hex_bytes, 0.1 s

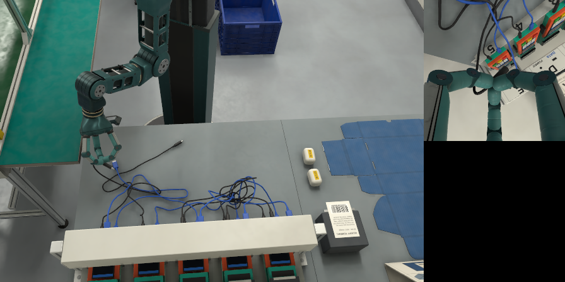R -288 935 485, 20 61 -76, 44 -75 -49, 2, tips 0 -10 137, 6 3 134, -9 5 137. Base. Camera 1086, 4 85 52, 100 -4 0

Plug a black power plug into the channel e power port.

7D084480E7C47A68C6FFF800800800800800800800800800800800800
